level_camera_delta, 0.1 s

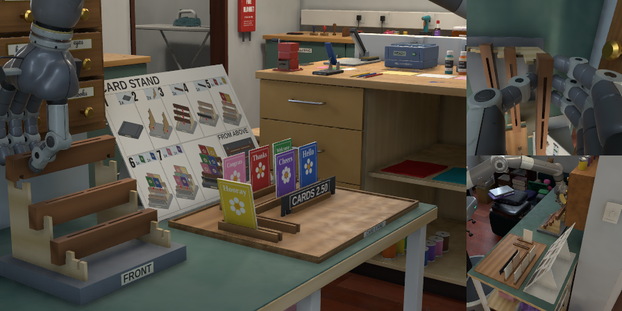R -314 252 1127, -26 96 12, -76 -28 59, 14, tips 0 -20 175, 30 18 177, 0 18 178, -30 18 178. Base. Camera 448, 0 22 98, 100 0 0

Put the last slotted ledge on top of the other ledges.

R500499500500500500486t500519492i500490497m500489496r500489496 B500500500
